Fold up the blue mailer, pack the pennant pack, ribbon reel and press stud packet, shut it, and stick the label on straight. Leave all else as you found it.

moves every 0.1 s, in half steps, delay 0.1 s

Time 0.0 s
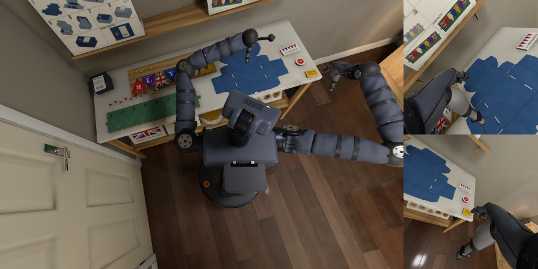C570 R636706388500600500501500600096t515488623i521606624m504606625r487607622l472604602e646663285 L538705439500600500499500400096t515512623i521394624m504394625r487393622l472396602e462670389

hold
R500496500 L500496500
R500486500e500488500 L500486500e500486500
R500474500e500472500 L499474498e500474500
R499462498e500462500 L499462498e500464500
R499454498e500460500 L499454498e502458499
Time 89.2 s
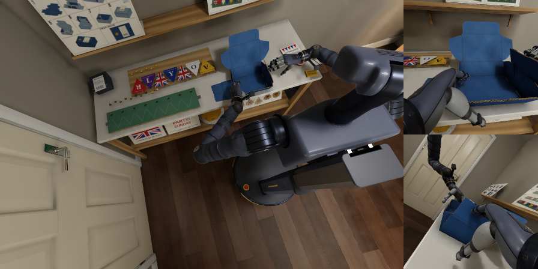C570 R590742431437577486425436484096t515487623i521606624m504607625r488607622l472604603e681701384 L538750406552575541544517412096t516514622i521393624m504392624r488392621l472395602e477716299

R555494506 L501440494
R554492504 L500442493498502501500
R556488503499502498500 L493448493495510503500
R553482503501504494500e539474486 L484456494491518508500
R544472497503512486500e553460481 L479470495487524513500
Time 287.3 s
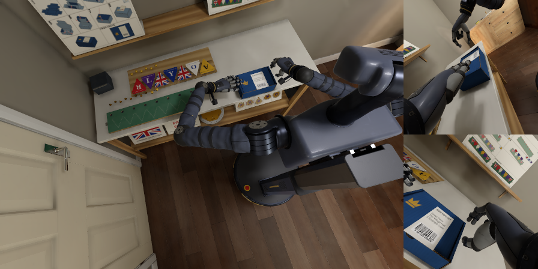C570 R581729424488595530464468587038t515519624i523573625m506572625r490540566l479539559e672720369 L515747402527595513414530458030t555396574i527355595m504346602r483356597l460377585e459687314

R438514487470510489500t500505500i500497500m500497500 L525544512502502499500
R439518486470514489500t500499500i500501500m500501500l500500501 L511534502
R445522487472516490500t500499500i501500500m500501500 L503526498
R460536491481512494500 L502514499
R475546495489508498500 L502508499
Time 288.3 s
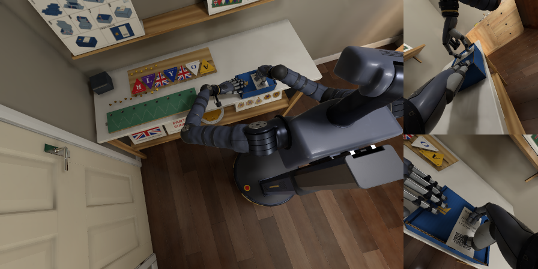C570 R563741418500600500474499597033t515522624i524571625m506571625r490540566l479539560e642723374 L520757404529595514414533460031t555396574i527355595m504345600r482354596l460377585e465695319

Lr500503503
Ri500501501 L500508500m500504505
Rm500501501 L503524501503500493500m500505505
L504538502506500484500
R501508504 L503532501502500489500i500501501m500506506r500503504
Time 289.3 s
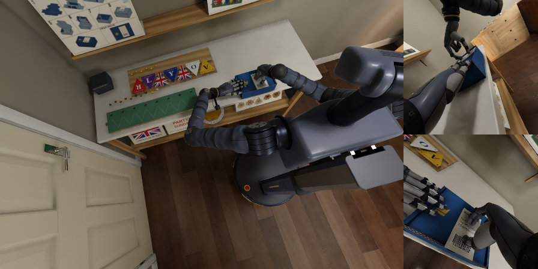C570 R563741420500600500474499597032t515522624i523568625m506570625r490540566l479539560e642723374 L522760405539590520418544462031t555396574i527354594m504345599r482353595l460376584e468701318

Ri501506501 Lt500501501i499504504r500506507
Ri501507501m500503501 Lm501507509l500502502
Lm501508509r500506507
Ri501507501m500503501 Lt499500500i500504504
R502508503 Li500504504l500502502
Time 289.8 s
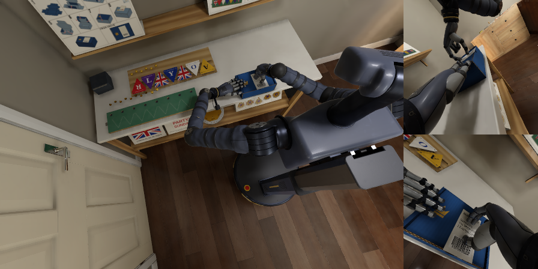C570 R562741421500600501474499597034t515522624i524571625m506571625r490540566l479539560e641722375 L522760405539590520419544462031t556397575i526356595m504345601r482354596l460377585e468701318

R504508495i500506501e508500502 Lt501500500i500504505r501507507
R505508487500500500500 Lt502500500m501508508l500501502
R506508481500500500500i500503501
R507510478502500499500 Lt499499500m501508508
R506512481503500501500i500496500m500499500 Ll501501501
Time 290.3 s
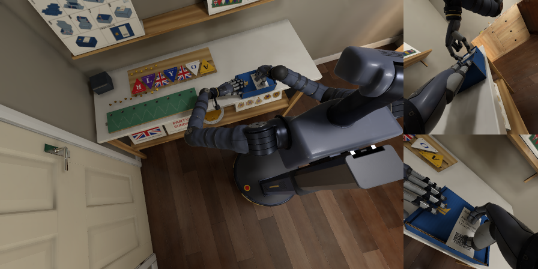C570 R563741418499600502474498597039t515522624i524579626m506574626r490540566l479539560e643723374 L522760405540590520419544462030t558397575i527356596m505346601r483355597l460378586e468701318

R504512485506500501500t500503500i499495499m500497499l500500499 Lt500500499m500508508l501502502
R503512491t501507499i499492498m500493498r500500498l500500497 Ll501501501
Rt500493502i500497500m500499500r500500501l501500500 Lt499500500m500508509l501500500
Rt500489502i500499500r500500501 L496520498r500506507
Rt500486502
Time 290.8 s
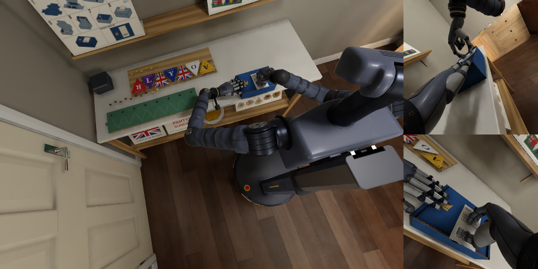C570 R564742415498600506474494596024t515532623i524571626m506570625r490540565l479539559e645724372 L522760405540590520419544462030t556396574i527357597m504346602r482355597l460378586e468701318

Rt499485503 Lr500507507l500501500
Rt499484503 Lm500508508r500507507l499500500
Rt499483503 Li499503504
Rt499483502 Ll500501501
R501510497t500479501i500503500m500503500 Lt499499500m500509509l501500500
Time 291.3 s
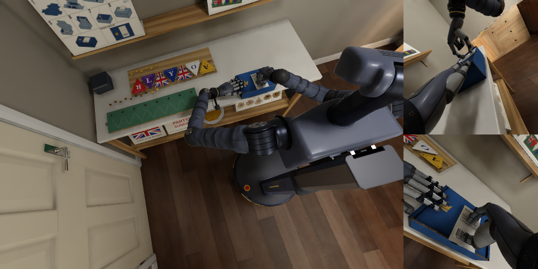C570 R564741416498600506474494596029t515528624i524572625m506571625r490540566l479539560e645724372 L522760405540589520419545463030t555396574i527356597m505346601r483355597l460377585e468701318

R501496497t500468500i500512500m500512500 Lt501500500
R507476500t500461497i500517500m500517500 L496514498i499503503
R528454510506492501500 L495492496492500513500
R552442516509486503500t500501500 L491466494488500518500e471452503
R573448518509482503500t500514502 L486442490489498520500i499502502m500507507e463438499
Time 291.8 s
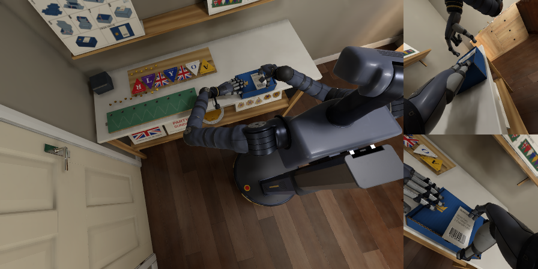C570 R568734416498600507470492595085t515488622i524588625m506588626r490540566l479539560e646723374 L521758405537591518417541462027t556396574i526358599m504349605r482358600l461377585e467700318

R587462521509482503500t500514502 L477428484491496518500i500499498r499500500l499500500e462434490
R592474522509486503500t500508501 L464426472491490516500i501498497m500495495r500495495
R593480523508488504500e611468482 L449434457492484513500m500493493r500495494
R592484525508490504500t500501500e610460476 L438450445492480510500i500498499m500493493r500496496
R591488527507494503500e603456471 L434464439495478506500t499500500i500499500
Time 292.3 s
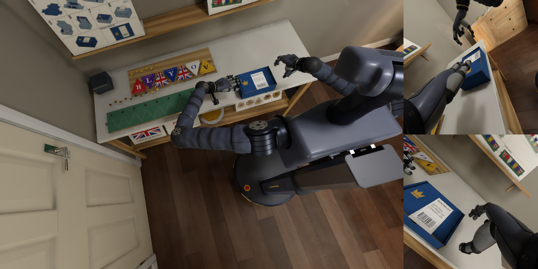C570 R592725423493599515458483589070t515504625i524589625m506589626r490540566l479539560e673717373 L511740397522597513416525451028t556396574i527357597m505349604r482356599l460377585e457683311

R592492529504496502500 L432478435496478505500
R587494528504498502500 L437486439498478504500
R555498516 L462494463498486501500
R518500505 L488498489
R499502503
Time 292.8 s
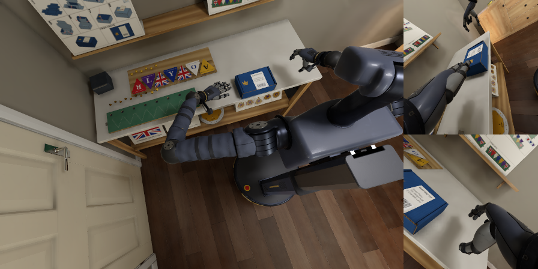C570 R611723429490598519456479587070t515504624i524589625m506589626r490540566l479539560e696705365 L496735383516598514425521437030t555396574i527356597m505347602r482355597l460377585e452667292

hold
L499502498
hold
L500500500
hold
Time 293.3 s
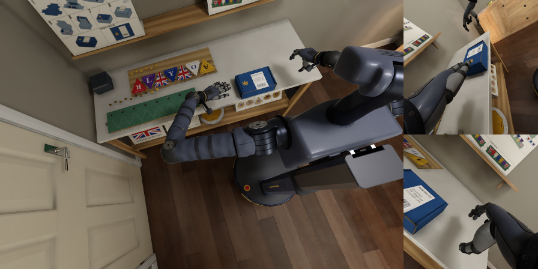C570 R611723429490598519456479587070t515504624i524589625m506589626r490540566l479539560e696705365 L496735383516598514425521437030t555396574i527356597m505347602r482355597l460377585e452667292

hold
R500502500
R500502500 L500500500
hold
hold
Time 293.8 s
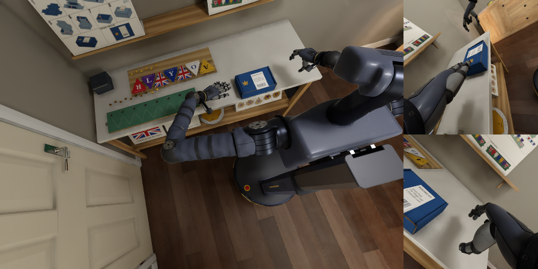C570 R611724429490598519456479587070t515504624i524589625m506589626r490540566l479539560e696706365 L496736384516598514425521437030t555396574i527356597m505347602r482355597l460377585e452668292

hold
hold
R500500500
hold
hold
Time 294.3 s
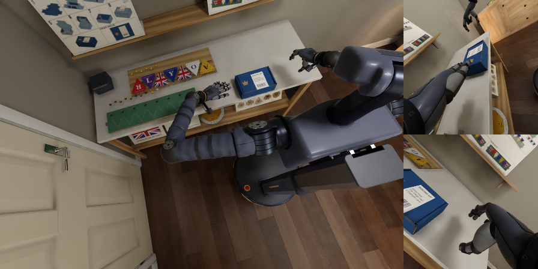C570 R611724429490598519456479587070t515504624i524589625m506589626r490540566l479539560e696706365 L496736384516598514425521437030t555396574i527356597m505347602r482355597l460377585e452668292

hold
hold
hold
hold
hold
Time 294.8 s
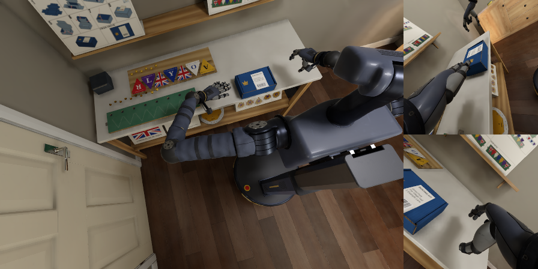C570 R611724429490598519456479587070t515504624i524589625m506589626r490540566l479539560e696706365 L496736384516598514425521437030t555396574i527356597m505347602r482355597l460377585e452668292

done
